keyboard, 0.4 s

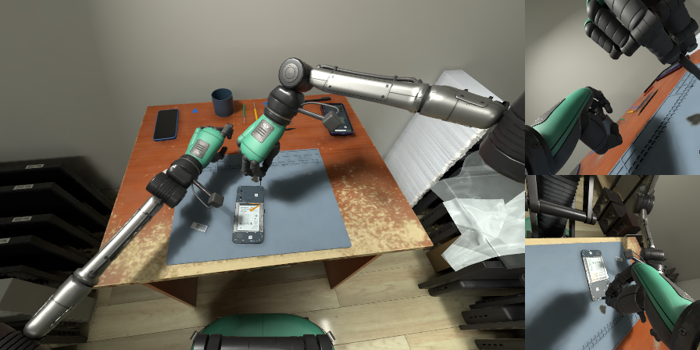R -2 411 321, 0 99 10, -74 7 -67, 0, tips 13 38 125, 21 48 122, 4 53 122, -9 33 67, -19 34 62. L -97 434 443, 26 63 73, -38 76 -52, 10, tips 17 -29 107, 18 -65 108, 6 -43 74, -10 -40 66, -21 -40 60. Base. Head 0 44. Camera 1258, 0 80 60, 100 0 0

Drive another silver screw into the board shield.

R> a1 s1 e12 L> x1
